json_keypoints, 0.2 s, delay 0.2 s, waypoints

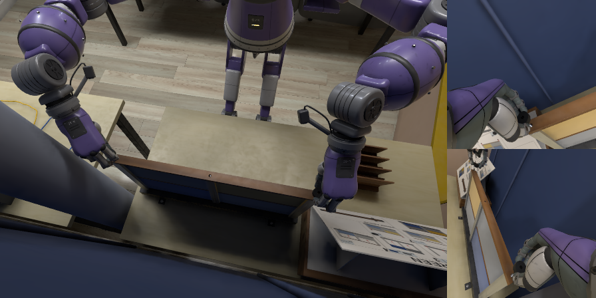R 609 -294 1088, 0 1 -100, 76 65 1, 17, tips 15 31 124, 24 64 125, 5 63 125, -10 43 56. L 612 227 1086, 1 0 -100, -99 -17 -1, 17, tips 15 -32 124, 23 -65 125, 6 -63 124, -10 -38 59. Base. Camera 799 63 1657, -40 -12 -91, -20 98 -4
{"right": {"points": [609.0, -294.9, 1207.6, 594.7, -305.7, 1087.5, 622.9, -281.7, 1087.7], "thumb": [15.4, 31.4, 123.7], "index": [23.9, 63.7, 124.7], "middle": [5.3, 63.2, 124.7], "ring": [-10.2, 42.7, 55.7]}, "left": {"points": [611.0, 227.3, 1206.1, 593.8, 224.4, 1086.0, 630.0, 230.5, 1086.3], "thumb": [15.4, -32.4, 123.5], "index": [23.3, -65.3, 125.0], "middle": [6.0, -62.8, 124.2], "ring": [-9.9, -37.9, 58.6]}, "base": [0.0, 0.0, 0.000]}

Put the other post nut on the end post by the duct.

{"right": {"points": [608.3, -294.9, 1207.2, 599.9, -301.5, 1087.1, 617.3, -286.8, 1087.3], "thumb": [16.4, 45.2, 119.7], "index": [22.6, 56.8, 122.7], "middle": [5.4, 55.6, 121.7], "ring": [-10.2, 42.4, 56.0]}, "left": {"points": [610.6, 228.8, 1206.9, 599.7, 226.5, 1086.9, 621.5, 230.0, 1086.9], "thumb": [17.3, -46.6, 118.8], "index": [22.7, -56.3, 122.1], "middle": [5.9, -58.4, 122.3], "ring": [-9.9, -37.9, 58.7]}, "base": [0.0, -0.1, 0.000]}
